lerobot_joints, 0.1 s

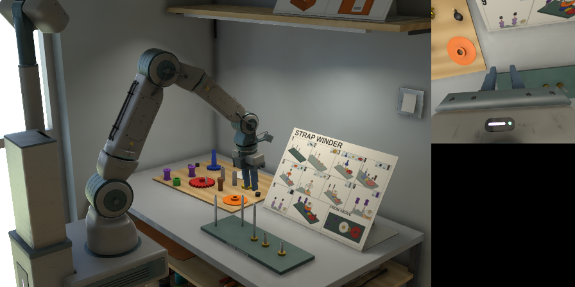R joints 11 20 4 111 -1 42 -6, 539 -66 118, 13 -1 -99, -2 -100 0, 28. Torso joints 486. Base. Camera -577 -1307 793, 59 75 -30, 79 -62 -1
{"j1.pos": 11.2, "j2.pos": 20.1, "j3.pos": 3.6, "j4.pos": 110.8, "j5.pos": -0.9, "j6.pos": 41.8, "j7.pos": -6.2, "grip.pos": 25, "t1.pos": 485.9, "forward.pos": 0.0, "left.pos": 0.0, "turn_left.pos": 0.0}

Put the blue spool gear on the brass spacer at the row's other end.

{"j1.pos": 5.2, "j2.pos": 22.0, "j3.pos": 5.8, "j4.pos": 107.3, "j5.pos": -2.2, "j6.pos": 41.8, "j7.pos": -2.8, "grip.pos": 25, "t1.pos": 485.9, "forward.pos": 0.1, "left.pos": 0.0, "turn_left.pos": 0.0}
